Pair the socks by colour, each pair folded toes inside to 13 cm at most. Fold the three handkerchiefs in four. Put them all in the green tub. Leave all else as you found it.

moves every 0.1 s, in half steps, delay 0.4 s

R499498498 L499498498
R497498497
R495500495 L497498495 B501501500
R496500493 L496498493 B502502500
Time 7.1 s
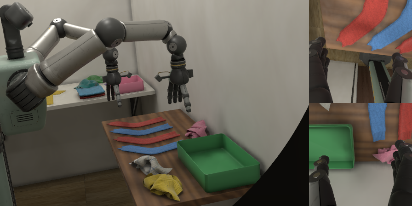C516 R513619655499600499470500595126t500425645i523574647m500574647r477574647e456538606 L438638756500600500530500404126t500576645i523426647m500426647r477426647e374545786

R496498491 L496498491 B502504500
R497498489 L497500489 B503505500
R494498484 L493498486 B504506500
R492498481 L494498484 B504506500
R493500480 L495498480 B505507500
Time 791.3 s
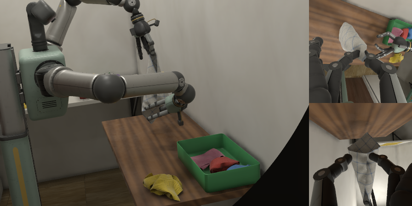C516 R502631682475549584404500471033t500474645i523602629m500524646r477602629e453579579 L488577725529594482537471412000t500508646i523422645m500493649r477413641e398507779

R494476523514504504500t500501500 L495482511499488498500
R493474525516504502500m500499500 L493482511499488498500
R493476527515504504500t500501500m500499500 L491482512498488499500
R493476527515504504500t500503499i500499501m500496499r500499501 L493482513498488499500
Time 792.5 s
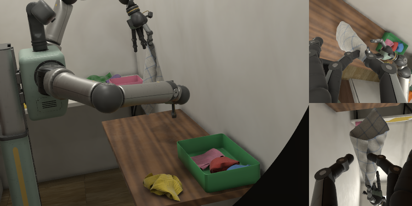C516 R499618698479519596402500478027t500477645i523599632m500522646r477599632e451587578 L486566731535593486558467426000t500508646i523422645m500493649r477413641e392505781

R490490522516504502500i500503497 L493482513496486499500e505504505
R493492521514504502500i500501499 L495482511498488499500
R493492521514504504500t500501500r500504496 L495482511498488499500
R491494518514502504500 L494486509498490499500
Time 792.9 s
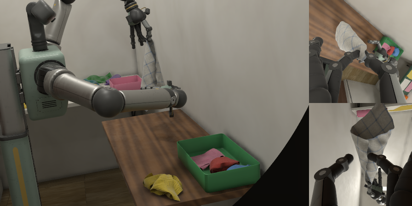C516 R498615703482507598402500482028t500476645i523602630m500522647r477599633e452591579 L485562734537592487565465433000t500508646i523422645m500493649r477413641e391505782

R492496516512502501500 L494486509498490499500
R494498515510504501500r500504496 L494486509498490499500
R492498514510504501500 L494486509498492499500
R493496513508502502500 L494488507498494499500
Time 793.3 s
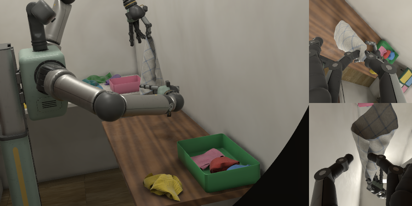C516 R497613707484495599401500484027t500477645i523603629m500522647r477598633e453595580 L485559736538592489571463440000t500508646i523422645m500493649r477413641e390505782

R493498511506502502500 L494492507500494500500
R496498507506502500500r500504496 L497494505
R497500505 L497496503500498500500
Rr500506494
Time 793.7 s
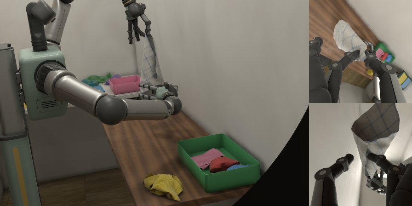C516 R496613710486489598401500486027t500477645i523603629m500522647r477598633e453598581 L484557737539592490574462444000t500508646i523422645m500493649r477413641e389504782

L495498503
hold
Rr500504496
hold
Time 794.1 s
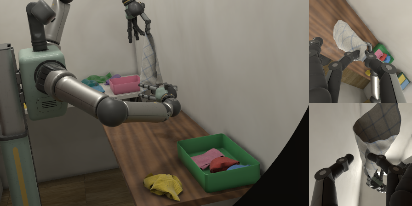C516 R496613711487486598401500487027t500477645i523603629m500522647r477598633e453599582 L484556738539592491575463446000t500508646i523422645m500493649r477413641e389504782

hold
hold
L498498501
Rr500504496
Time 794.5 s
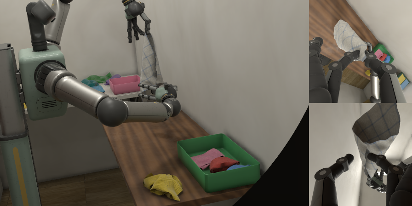C516 R496613711487486598401500487027t500477645i523603629m500522647r477599633e453599582 L484556738539592491575463446000t500508646i523422645m500493649r477413641e388504782

hold
hold
Rr500504496
hold
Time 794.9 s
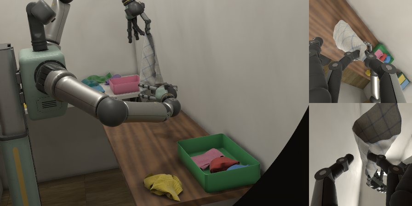C516 R496613711487486598401500487027t500477645i523603629m500522647r477598633e453599582 L484556738539592491575463446000t500508646i523422645m500493649r477413641e389504781

hold
Rr500504496
R495498503
R494496507
R491492512r500506494
R489490518
R489490520r500504496e512494511
R486488523r500504496
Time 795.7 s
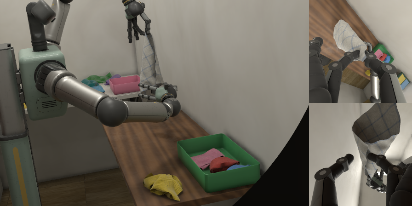C516 R496613711487486598401500487027t500477645i523603629m500522647r477598633e454599582 L484556738539592491575463446000t500508646i523422645m500493649r477413641e389504782

R485488525
R487492528r500504496
R489494526
R489494526
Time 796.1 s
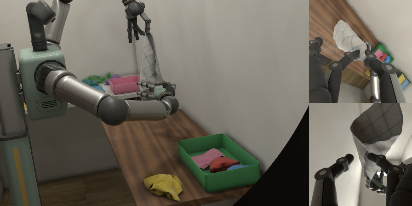C516 R494610715487486598401501487027t500477645i523603629m500522647r477598633e455598584 L484556738539592491575463446000t500508646i523422645m500493649r477413641e389504782

R490496524
R492496523r500504496
R494498521
R495498519
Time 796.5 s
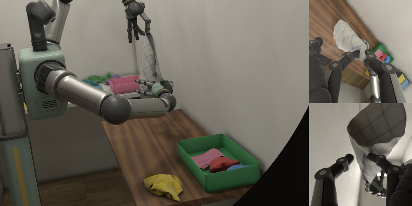C516 R492609721487486598401500487027t500477645i523603629m500522647r477598633e457599586 L484556738539592491575463446000t500508646i523422645m500493649r477413641e389504782

R496498515r500506494
R497498512
R498498508r500504496
R497498503r500504496
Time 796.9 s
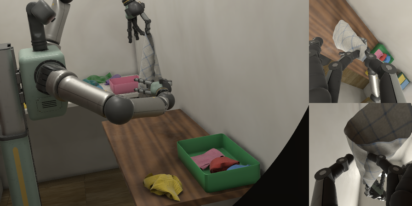C516 R491609725487486598401500487027t500477645i523603629m500522647r477598633e459600589 L484556738539592491575463446000t500508646i523422645m500493649r477413641e389504782

hold
Rr500504496
hold
hold
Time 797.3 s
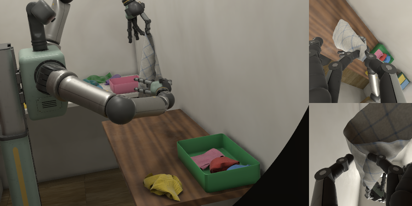C516 R491609727487486598401500487027t500477645i523603629m500522647r477598633e460601590 L484556738539592491575463446000t500508646i523422645m500493649r477413641e389504782

hold
Rr500504496
hold
R499498504m500499500
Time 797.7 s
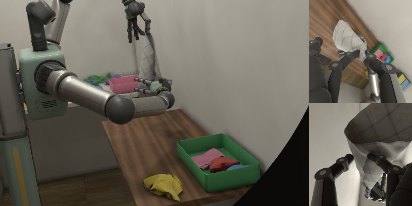C516 R491609726487486598401500487027t500477645i523603629m500522647r477598633e460601590 L484556738539592491575463446000t500508646i523422645m500493649r477413641e389504782

R500498506
R502498509t500501500m500497499
R502498509t500505499i500497503m500493498r500503497
R500498506t500501500i500499500m500498500r500505496
R499498504t500504499i500498502m500495499r500504497
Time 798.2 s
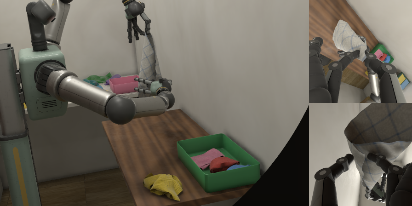C516 R491609727487486598401500487026t500477645i523603629m500521647r477598633e460601590 L484556738539592491575463446000t500508646i523422645m500493649r477413641e389504782

Rt500499501i500501499m500503501r500503498
Ri500503497r500503497
hold
Rt500499500r500503497
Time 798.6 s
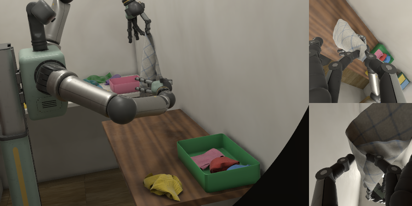C516 R492609728487486598401500487020t500480644i523600631m500517646r477600632e461601591 L484556738539592491575463446000t500508646i523422645m500493649r477413641e389504782

Rt500504500i500502498m500497500r500503497
Rt500505500m500495500
Rt500505500
Rt500505500m500495500r500503497
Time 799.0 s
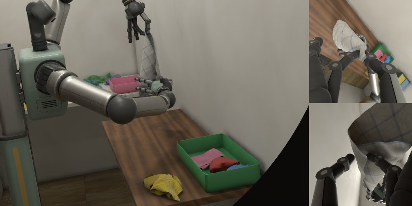C516 R492609728487486598401500487023t500479645i523600631m500519646r477600632e461601591 L484556738539592491575463446000t500508646i523422645m500493649r477413641e389504782

Rt500505500m500495500
Rt500505500m500495500
Rt500505500m500495500
Rt500505500m500495500
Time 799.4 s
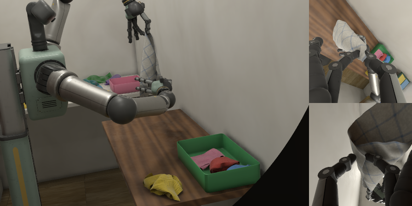C516 R492609728487486598401500487013t500484645i523600632m500514646r477599632e461601591 L484556738539592491575463446000t500508646i523422645m500493649r477413641e389504782

Rt500505500m500495500
Rt500505500m500495500
Rt500506500m500495500
Rt500506499m500494499
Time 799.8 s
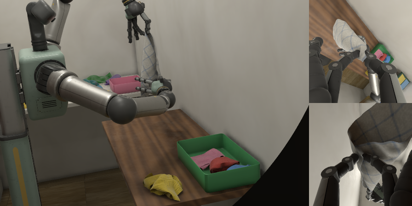C516 R492609728487486598401500487002t500489645i523600632m500509647r477599632e461601591 L484556738539592491575463446000t500508646i523422645m500493649r477413641e389504782

Rm500495499
Rt500507497i500502498m500490496r500503497
Rt500510495i500499500m500485493r500500499
Rt500511495i500496503m500483492r500496503
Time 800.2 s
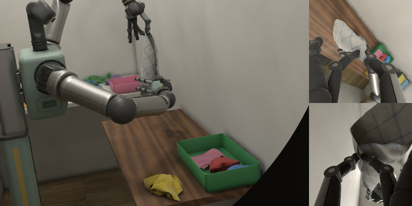C516 R492609728487486598401500487000t500491646i523600632m500507648r477599632e461601591 L484556738539592491575463446000t500508646i523422645m500493649r477413641e389504782

Rt500511495i500494504r500495504
Ri500496503r500496503
Ri500498501r500497502
hold
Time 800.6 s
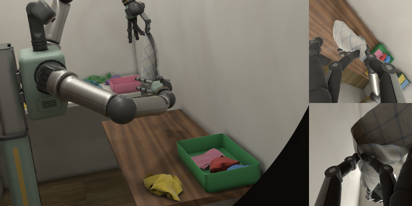C516 R492609728487486598401500487000t500492646i523595635m500507648r477595635e461601591 L484556738539592491575463446000t500508646i523422645m500493649r477413641e389504782

Ri500501500
Rr500501499
hold
Ri500499500
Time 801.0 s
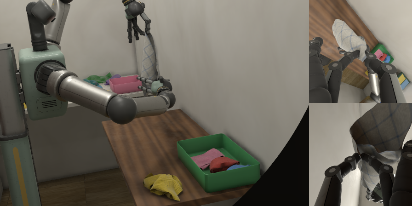C516 R492609728487486598401500487000t500492646i523587641m500507648r477588641e461601591 L484556738539592491575463446000t500508646i523422645m500493649r477413641e389504782

Ri500497501
Ri500496502
Ri500495503
Ri500494503
